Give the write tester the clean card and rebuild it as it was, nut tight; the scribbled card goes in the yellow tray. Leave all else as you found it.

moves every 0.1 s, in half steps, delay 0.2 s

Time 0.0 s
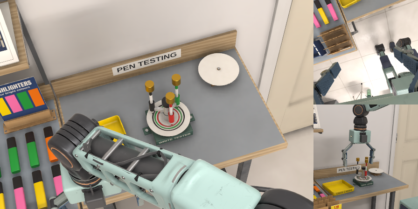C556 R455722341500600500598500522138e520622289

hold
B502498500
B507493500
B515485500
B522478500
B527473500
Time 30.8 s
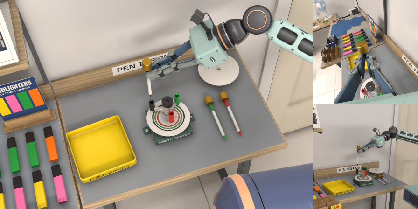C556 R482727431412545488487500599007e611709385

hold
R516498502501506494500
R532496502502512488500
R550494503503518480500
R560494504501522476500
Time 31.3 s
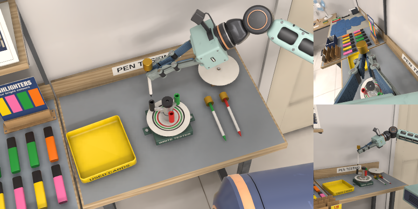C556 R484726432413548491490500599007e614705383

R564494505500524472500
R564494505498524471500
R564494505496524473500e510418457
R564494507496526473500e504422458
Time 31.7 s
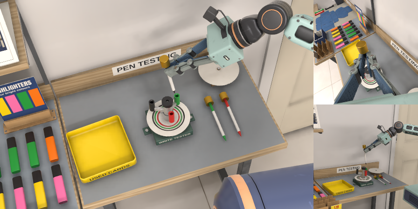C556 R497725433423564506507500600007e620685372

R561498508496526473500
R557504508494526473500
R552514507492526473500
R544522506490526472500
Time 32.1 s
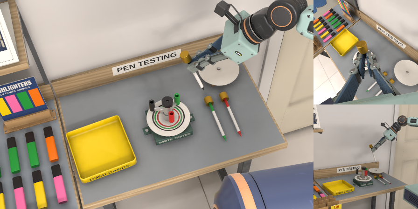C556 R511724434440578517527500596007e619668364

R535530507489524474500
R531536508489524476500
R531540508487526476500e454468512
R529542508485526476500
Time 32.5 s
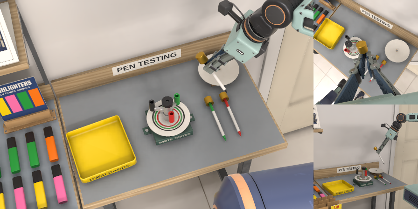C556 R520730436460589520545500590007e610656362

R527542510485526476500
R527542510485526478500
R529542510485526480500
R529544510483526479500
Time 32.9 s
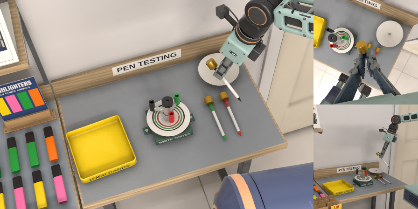C556 R527739438480597515562500579007e600652367

R529544512480524481500
R529544512480524481500e465530546
R531546510480526483500e467538548
R529544512480526483500e467540546
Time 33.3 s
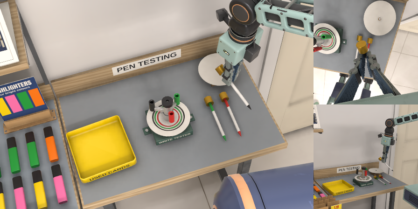C556 R533749440497600503576501565007e591656376

R531544512478526485500
R531548512478526485500
R527554512478524487500
R521558511477524489500
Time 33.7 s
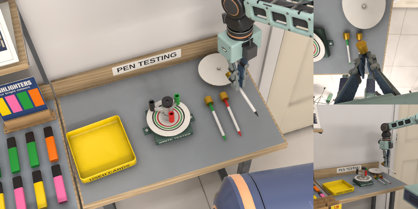C556 R540759442508599485587501549007e584667387

R513568508477522491500
R505570505481520493500
R500558502489512494500e480562526
R500540502496506497500e492536513
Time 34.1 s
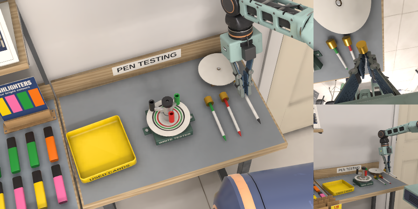C556 R544773444511593465595501532007e576683396

R500520502e497514506
hold
R500500500
hold
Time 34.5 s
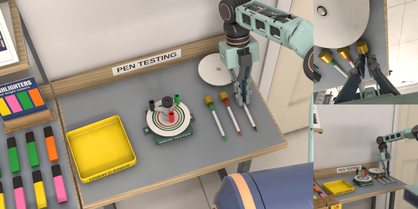C556 R544780445511592461596500528007e574688398

R500500500500500500521
hold
hold
hold
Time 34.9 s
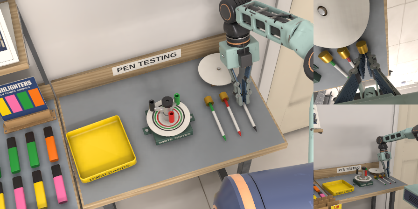C556 R544780445511592461596500528012e574688398

R500496500
R500476500
R494454497502502500503
R471444490508512501500
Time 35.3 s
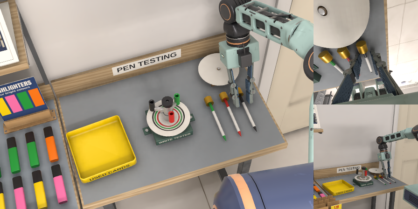C556 R544780445511592461596500528028e575686397

R446444482512522502504
R430448478514526504500e507444477
R424452477516528504504e504444474
R422454477518530502500e496442471
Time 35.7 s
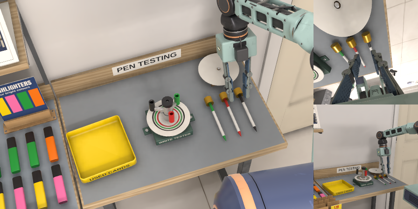C556 R536768442506594467598500517034e576675393

R423454475516530500500e488444472
R421452475516530500503e480444471
R421454475516530500506e474444470
R421458475516530498500e466450471
